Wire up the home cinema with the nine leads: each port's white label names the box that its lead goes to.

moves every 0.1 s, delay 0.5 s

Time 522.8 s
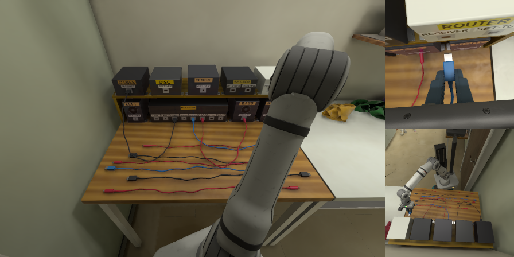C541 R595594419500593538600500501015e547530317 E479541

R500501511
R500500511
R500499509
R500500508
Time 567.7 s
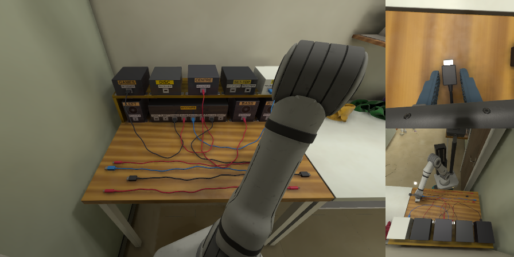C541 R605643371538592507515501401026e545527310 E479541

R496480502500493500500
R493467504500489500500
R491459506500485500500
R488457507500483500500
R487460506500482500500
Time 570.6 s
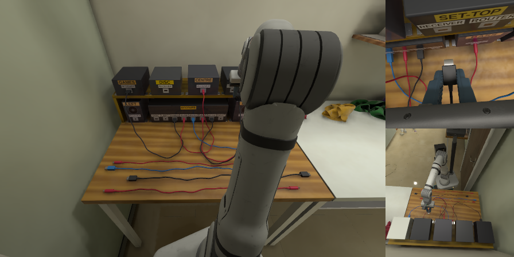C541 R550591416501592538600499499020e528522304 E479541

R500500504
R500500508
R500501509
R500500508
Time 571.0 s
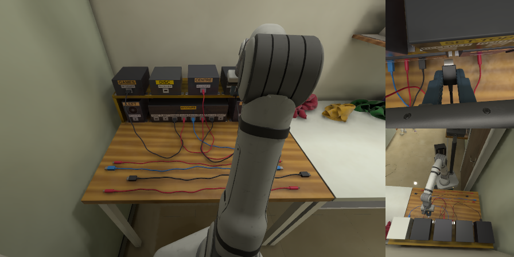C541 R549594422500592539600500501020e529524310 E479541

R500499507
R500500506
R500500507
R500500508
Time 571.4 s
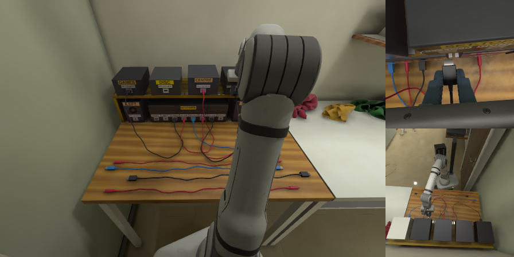C541 R549594424500592539600500501020e530525312 E479541

R500500511
R500500513
R500501513
hold
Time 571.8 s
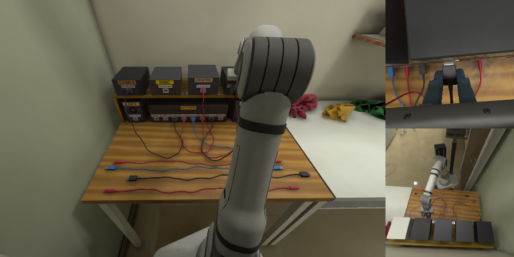C541 R549594427500592539600500501020e530526315 E479541

R500500507
R500500503
R500500501
R500500499
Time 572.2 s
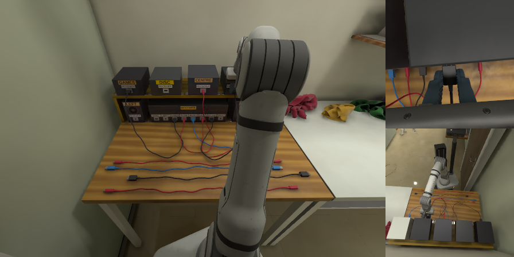C541 R549594429499593537600500501020e530527318 E479541

R500500498
R500500498500500500500
hold
hold
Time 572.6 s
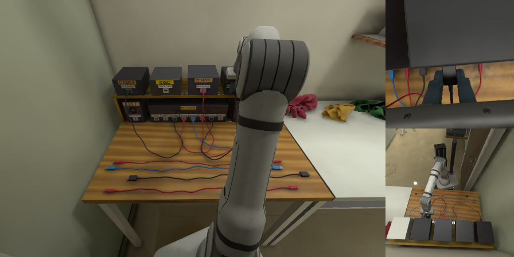C541 R549594429499593538600500501020e530527317 E479541

R500500500
R500500501499500500513
hold
R500500501
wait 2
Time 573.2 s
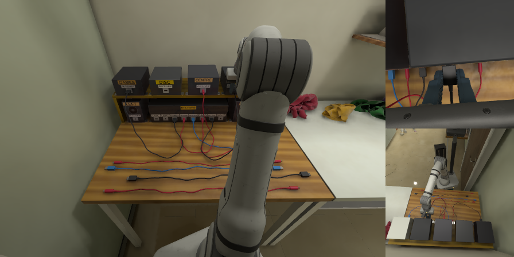C541 R549594429499592539600500501020e530526316 E479541

hold
R500492495
R499483490500499500500
R491476483501497500500
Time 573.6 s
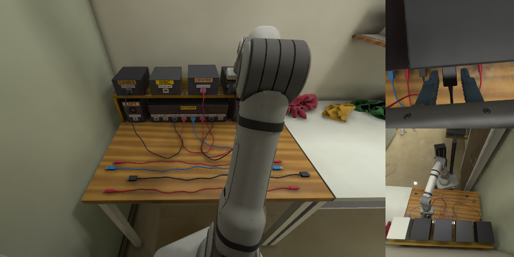C541 R549594429499592539600500501033e530527317 E479541

R481476478500493500500
R466484475500488499500
R454495475500485500491
R449501475500483500500
R449502475499482500500
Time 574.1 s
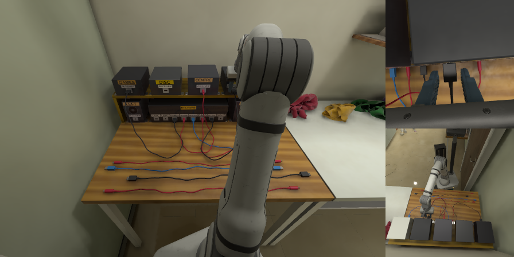C541 R549590427499592539600500501033e530526314 E479541

R448502476499482500500
R448502476500483501500
R449502475500483501500
R449502475500482500500
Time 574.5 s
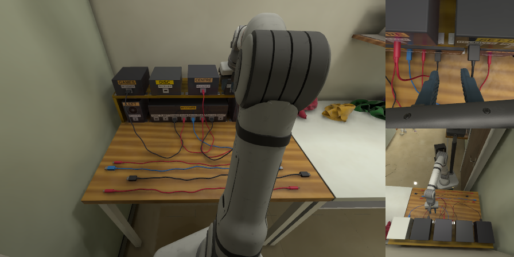C541 R535584417494592539599500517033e526522303 E479541

R448503476499482500500
R449504475499482501500
R450506475500482501500
R450509475500483500500
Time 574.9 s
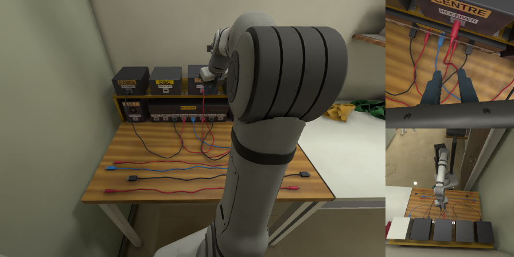C541 R513585407485592536591499541024e522519294 E479541

R450513476499483500500
R451517476499483501500
R453521477500483501500
R455524477500483500500
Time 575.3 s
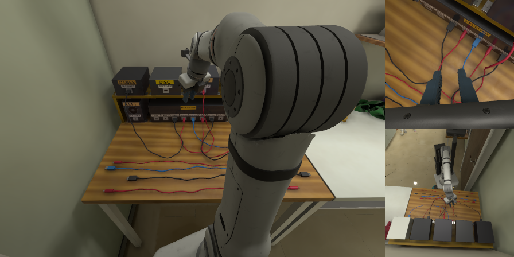C541 R491586396476592530577499564024e520518288 E479541

R456528478499484500500
R458531479500485501500
R460534480500485501500
R461534480500485500500
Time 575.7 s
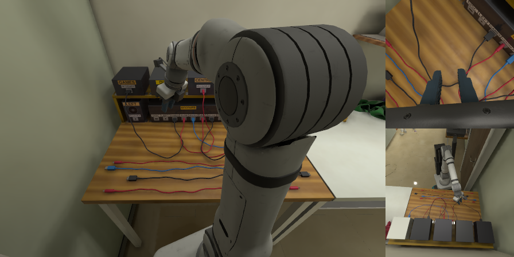C541 R470592385469592523559499581024e518518286 E479541

R461535481500485500500
R461535481500485501500
R463534481500486501500
R465532482500487500500
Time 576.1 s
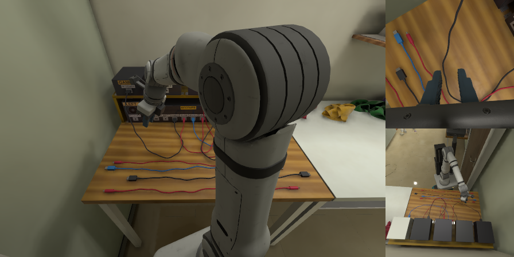C541 R451603376465593515538499593024e514519290 E479541

R473524485499489500500
R482516490499493500500
R491508495500497501500
hold
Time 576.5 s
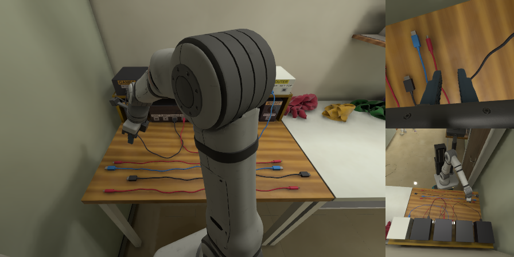C541 R434618368463592507516499599024e505521298 E479541

hold
R501499500500500500500
R500501500500500500497
R496508500
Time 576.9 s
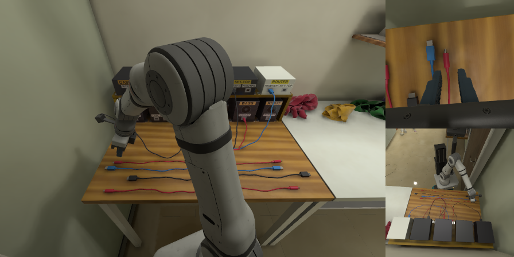C541 R422629361462593500500500600024e497525303 E479541

R492516499
R491521498
R494523498
R497521499
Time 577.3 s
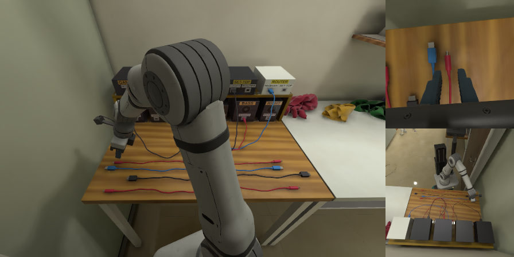C541 R422630361462592501499499600024e496525303 E479541

R499516500
R500509500
hold
hold
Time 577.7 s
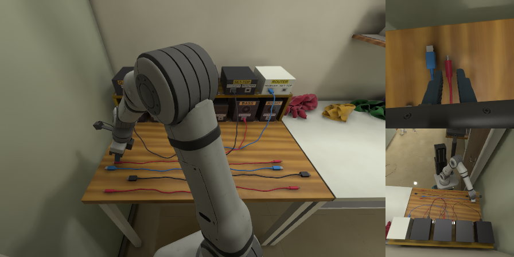C541 R419637360462592500499499600021e493527306 E479541

R500499500500499500479
hold
hold
hold
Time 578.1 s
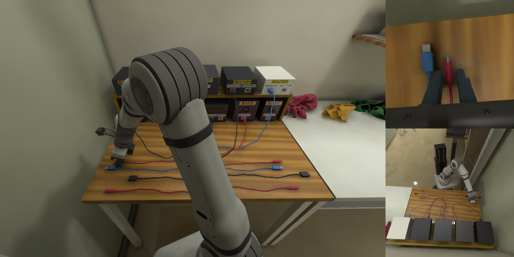C541 R418643360462592500500499600021e490529309 E479541

hold
hold
R501491500500502500500
R501480499500504500500
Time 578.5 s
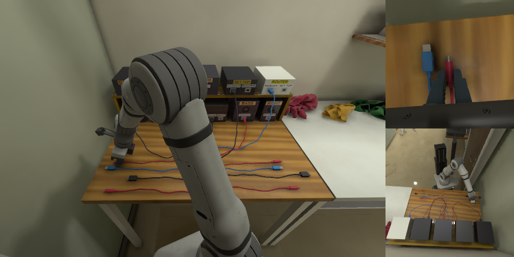C541 R418643360462592500499499600012e490529309 E479541

R503466498500507500500
R506459498500510500500
R509465498500514500500
R512477498500518500500
R513487498500519500500
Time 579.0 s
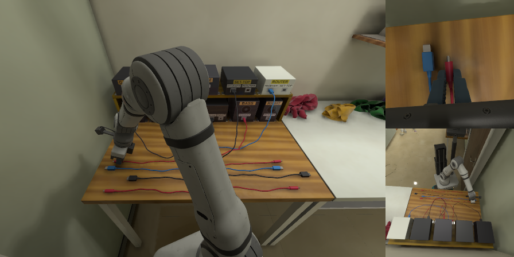C541 R418640360462592501501499600011e490528308 E479541

R514491498500519500500
R514494499500519499500
R514494499500519499500
R516494498500519500500
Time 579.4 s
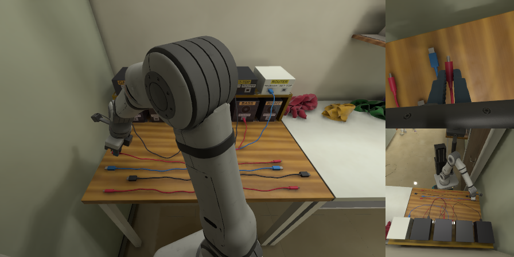C541 R421626360462592508518499598011e498524300 E479541

R519494498500519500500
R524495500500519500500
R530495501500519500500
R539495502500519500500
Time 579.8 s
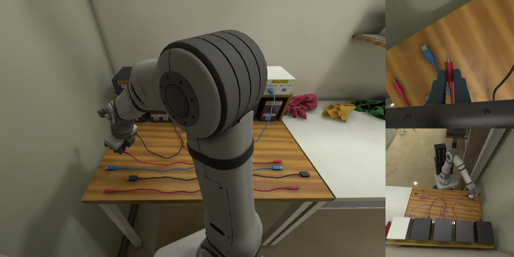C541 R427622359466592518545499589011e504521293 E479541

R546496503500518500500
R552498504499517500500
R555499505499515499500
R556500506500513499500
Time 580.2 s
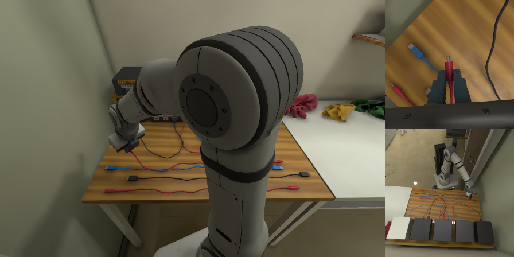C541 R436620359472592526568500573011e509519288 E479541

R556500506500511499500
R556500506500510499500
R556500507500510499500
R556501507500511500500
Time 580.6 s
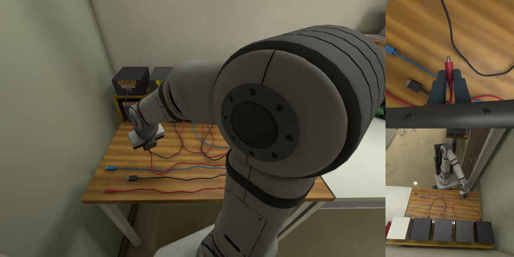C541 R456618360479592532585501553011e518518280 E479541

R557501507500511500500
R557500507500510499500
R556500507500510499500
R555502510500510499500
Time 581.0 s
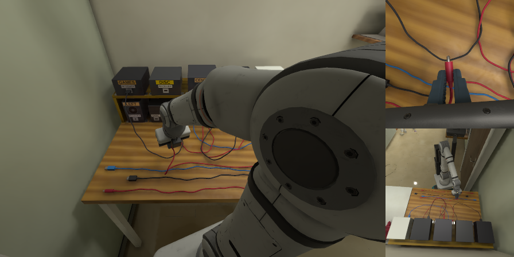C541 R480618363485592535592501539011e524518271 E479541

R554503516500510499500
R549505525500509499500
R543507534500509499500
R531509544500507499500
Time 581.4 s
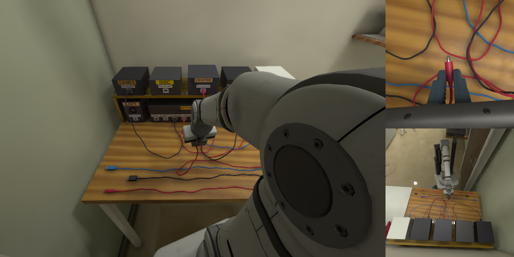C541 R504619366490592537597501524011e524518265 E479541

R520511551501505499500
R510513554501503499500
R504513554501502500500
R502514553
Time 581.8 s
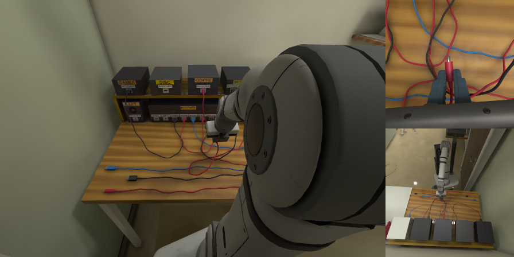C541 R526620373495592538599501510011e521518270 E479541

R503515551501501500500
R506518545
R508520538
R510518528
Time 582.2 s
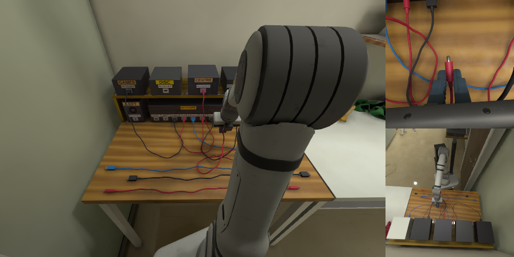C541 R534625394499592538600500503011e524519292 E479541

R508514518500501500500
R505508508
hold
R500500500
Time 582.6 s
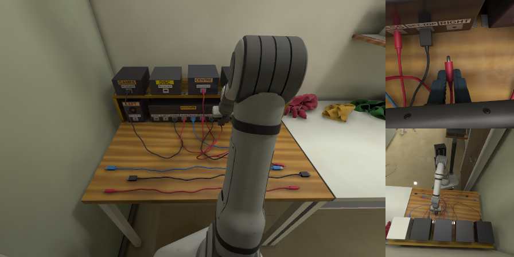C541 R536632414499592539600500502011e526525313 E479541

hold
hold
hold
hold
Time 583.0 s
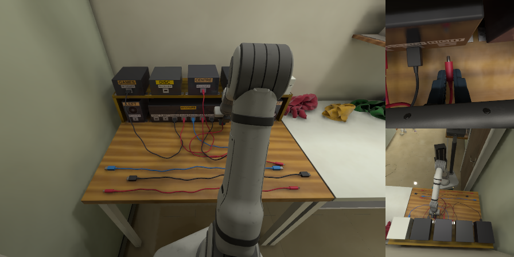C541 R539637421500592539600500501011e528530323 E479541

R500500504
R499500507
R499501509
R500500508
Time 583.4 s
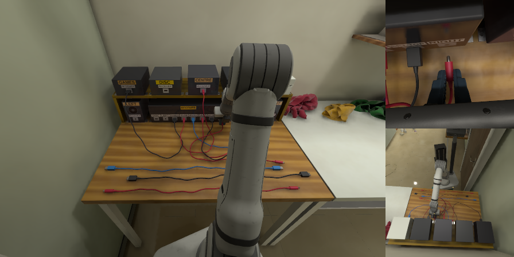C541 R539637421500592539600500501011e528530323 E479541

R500500507
R500499507
R500499508
R500499508
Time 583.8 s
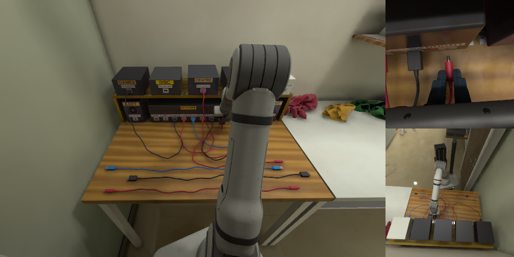C541 R539637423500592538600500501011e528530324 E479541

R500500511
R500500513
R500501513
hold
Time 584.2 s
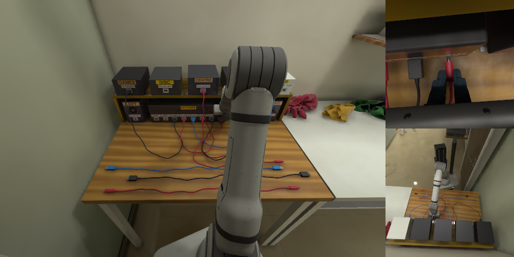C541 R539637426500592538600500501011e529532327 E479541

R500500506
R500500502
R500500500503500500500
R500500498
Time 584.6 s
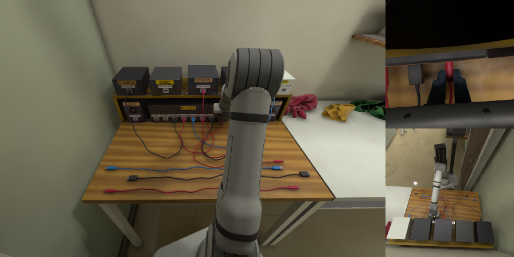C541 R539637428500593537600500501011e529533329 E479541

hold
hold
R500499500
R500499501500500500514
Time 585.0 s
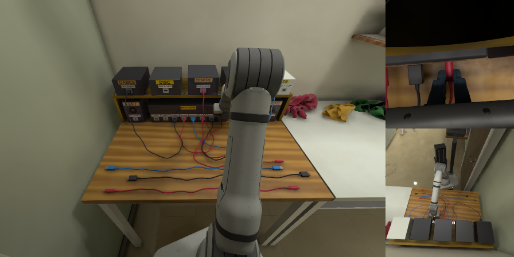C541 R539637428500593538600500501011e529533329 E479541

R500499502
hold
hold
hold
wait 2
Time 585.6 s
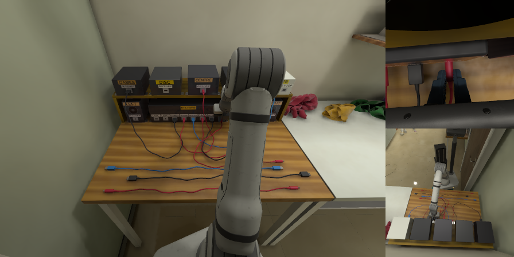C541 R539637428500592539600500501011e529533328 E479541

hold
R500497491
R500493482
R500484472
